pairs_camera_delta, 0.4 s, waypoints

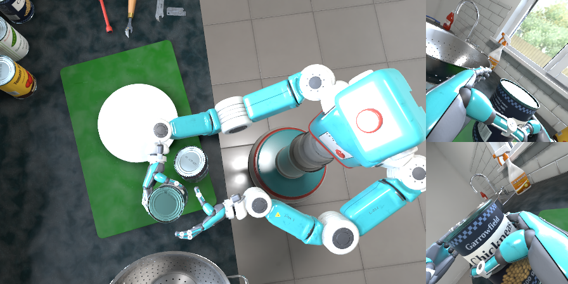R -109 135 858, 62 78 -14, -78 62 -3, 63, tips 8 -15 77, 13 75 80, 2 73 81, -9 71 80, -19 70 67. L -63 151 824, -92 -39 3, 39 -91 16, 63, tips 10 22 73, 13 -84 73, 2 -84 74, -8 -84 71, -20 -81 57. Camera 1010, 0 -17 -99

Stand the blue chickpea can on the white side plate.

R: position x=-5 y=-6 z=+0 rotation rx=-1.0 ry=-0.2 rz=+1.8 thumb thumb_x=+4 thumb_y=+7 thumb_z=+3 index index_x=+0 index_y=-6 index_z=+2 middle middle_x=+0 middle_y=-1 middle_z=+0 ring ring_x=+1 ring_y=-3 ring_z=+1 little little_x=+1 little_y=+2 little_z=-1 | L: position x=+6 y=-1 z=+3 rotation rx=-0.7 ry=+1.2 rz=+0.8 thumb thumb_x=+0 thumb_y=+0 thumb_z=+0 index index_x=+0 index_y=+0 index_z=-1 middle middle_x=+0 middle_y=+0 middle_z=-1 ring ring_x=+0 ring_y=+1 ring_z=+1 little little_x=+1 little_y=+0 little_z=+0
